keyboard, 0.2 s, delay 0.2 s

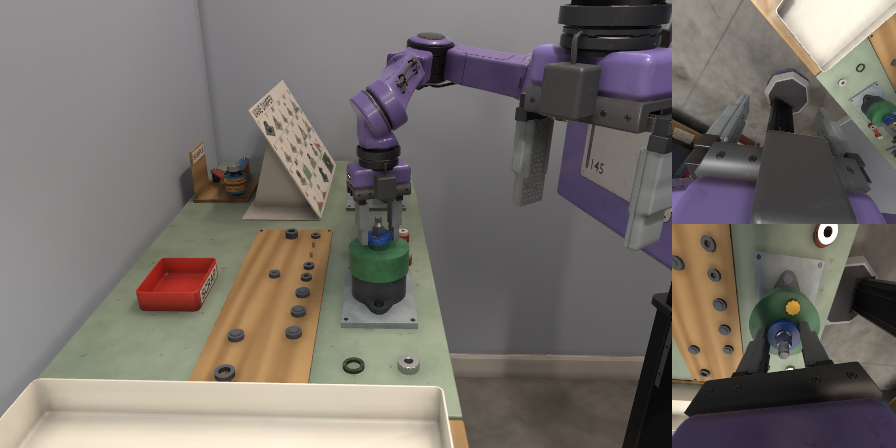R 61 382 818, 0 100 0, 97 0 23, 43. L 191 167 396, 0 100 0, -51 0 86, 94. Base. Camera 500, -1 41 91, 100 3 0

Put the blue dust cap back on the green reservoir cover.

R> f1 x10
